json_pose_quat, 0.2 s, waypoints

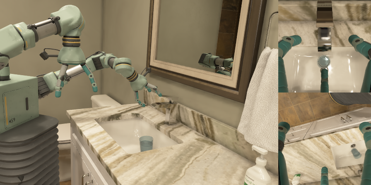R 438 -101 1122, 0 0 -100, 0 100 0, 142, tips 0 -82 147, 71 41 147, -71 41 147. L 615 389 1001, 50 50 -70, 86 -37 36, 104, tips 0 61 147, 51 -30 147, -52 -30 147. Camera 900 -846 1327, -26 93 -24, 96 28 5
{"right": {"position": [0.438, -0.101, 1.122], "rotation": [0.001, 0.000, -1.000, 0.000], "gripper": 0.142, "thumb": [0.000, -0.082, 0.147], "index": [0.071, 0.041, 0.147], "middle": [-0.071, 0.041, 0.147]}, "left": {"position": [0.615, 0.389, 1.001], "rotation": [0.049, -0.733, -0.561, -0.382], "gripper": 0.104, "thumb": [0.000, 0.061, 0.147], "index": [0.051, -0.030, 0.147], "middle": [-0.052, -0.030, 0.147]}}

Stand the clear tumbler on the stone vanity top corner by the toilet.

{"right": {"position": [0.439, -0.101, 1.122]}, "left": {"position": [0.587, 0.360, 0.967], "rotation": [0.039, -0.753, -0.582, -0.304], "gripper": 0.112, "thumb": [0.000, 0.065, 0.147], "index": [0.055, -0.032, 0.147], "middle": [-0.055, -0.032, 0.147]}}
